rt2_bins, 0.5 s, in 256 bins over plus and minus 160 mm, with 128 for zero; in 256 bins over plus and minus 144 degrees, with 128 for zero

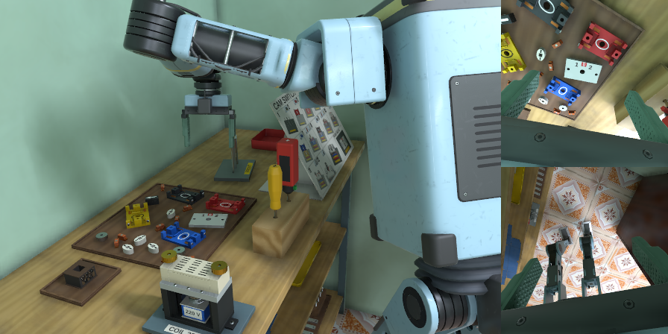R 330 -156 301, 1 0 -100, 0 -100 0, 110. L 340 471 190, -18 7 -98, -33 -94 -1, 105. Base. Camera -723 545 572, 91 -15 -39, -18 -98 -4

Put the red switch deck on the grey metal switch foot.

0 128 128 128 128 128 128 0 123 106 44 130 135 115 21 128 128 128
